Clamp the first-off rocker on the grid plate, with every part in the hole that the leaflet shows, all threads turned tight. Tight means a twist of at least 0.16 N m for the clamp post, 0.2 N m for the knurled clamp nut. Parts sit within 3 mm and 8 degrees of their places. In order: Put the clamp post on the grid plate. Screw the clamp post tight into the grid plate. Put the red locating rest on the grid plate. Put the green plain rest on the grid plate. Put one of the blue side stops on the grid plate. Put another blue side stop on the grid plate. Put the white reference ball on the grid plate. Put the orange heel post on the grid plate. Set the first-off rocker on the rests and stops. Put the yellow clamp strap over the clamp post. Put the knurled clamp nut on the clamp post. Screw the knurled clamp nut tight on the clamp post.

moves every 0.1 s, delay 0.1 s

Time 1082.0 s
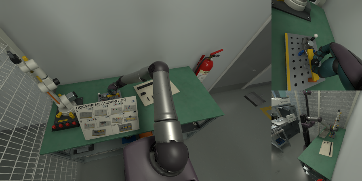C554 R453713395500600500407500537017t516538624i524569626m505570625r490540563l479540558e531601349 E489553

R501498499500505500500r500500497l501500498
R501498499500512500500m501480492l501501498
R500499497500524500500t504533482i497479493m501482493r500500497l501501498
R500499496500534500500t503526488i498483495m502486495l500500498
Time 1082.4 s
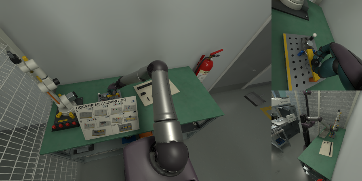C554 R452713394500600500412500548016t514538623i524569625m505569625r490541561l479540555e527597347 E489553

R499499496500542500500t504525488i498484495m501486495r500501497l500500498
R500500496500546499500t506529486i497483495m501483494l500500498
R500500497500545499500t509532483i496481494m500480492r500501498l500501498
R501500497500543499500t511535480i496480493m499478491r500501498
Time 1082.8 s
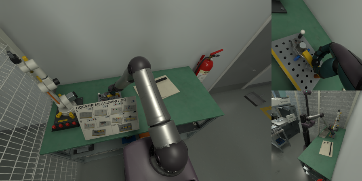C554 R452713394499600499447500585016t510538623i525568625m506571625r490541558l479540553e498587335 E489553

R501500498500540499500l500501499
R501500498500537499500r499501499l500501499
R500499498500535499500t511534481i495479493r499501499
R500499499500535499500e424577410
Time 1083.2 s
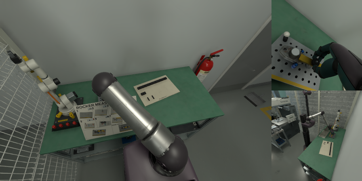C554 R452713394499600499490501600015t512539623i526568625m505569625r490542556l478542551e466594310 E489553

R499498499500538499500
R499498499501537499500
R499498498501530498500
R500498498501520499500
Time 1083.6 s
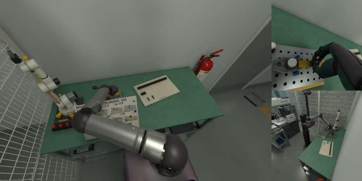C554 R451713394499600500531500595015t513538623i525568625m505569625r490543556l478542551e452620288 E489553

R501498498500510499500t511535480i495478492m501481492
hold
hold
hold
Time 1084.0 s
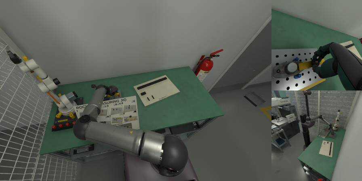C554 R451713394500600500539500592015t513538623i525568625m506569625r490543556l478542551e452624287 E489553

Rt509528487i496482495m500485494
Rt503510497i498494499m500495499
R502498499t500499500i500501500m500501500
Rt500497500i500503500m500503500
Rt500495500i500505500m500504500
Rt502485500i499507499m501507499r500500503l501498502
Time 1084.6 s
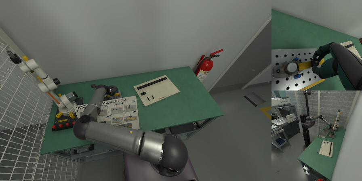C554 R451713394500600500539500592022t513535623i526572626m505572626r490543556l478542551e452624287 E489553

Ri498506500m501505500r500499504l500499503
Rt502490501i498502500m501500500r500498507l501498506
Ri499496500m500495500r500499504
Ri500494500r500500504l500500503
